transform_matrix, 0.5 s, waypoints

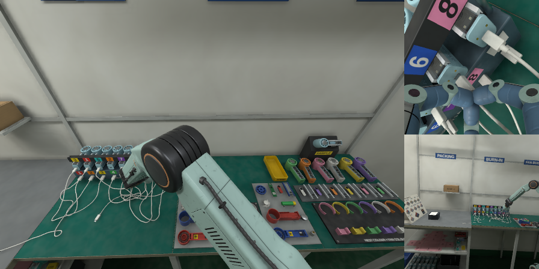R 644 133 94, 60 -35 -72, -68 25 -69, 0, tips 0 -6 130, 8 5 132, -8 4 132. Base. Camera 50 170 731, 71 -38 -59, -47 -88 0
matrix: -0.420 -0.680 0.601 0.644 -0.903 0.251 -0.347 0.133 0.085 -0.689 -0.720 0.094; gripper: 0.000; thumb: 0.000 -0.006 0.130; index: 0.008 0.005 0.132; middle: -0.008 0.004 0.132
base: 0.000 0.000 0.000

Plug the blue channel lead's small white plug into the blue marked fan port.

matrix: -0.420 -0.680 0.601 0.650 -0.904 0.251 -0.347 0.130 0.085 -0.689 -0.720 0.094; thumb: 0.000 -0.001 0.127; index: -0.002 -0.001 0.124; middle: 0.003 -0.002 0.124
